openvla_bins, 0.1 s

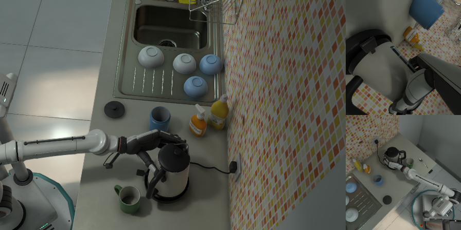R 4 185 1596, 80 55 -23, 54 -53 65, 125, tips 22 -13 176, 31 139 178, 7 129 179, -17 124 172, -38 134 152. Camera 1599, 10 -55 -83

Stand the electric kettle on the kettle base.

128 129 130 128 128 128 206 128 128 128 128 128 128 128 128 128 128 128 128 128 127 128
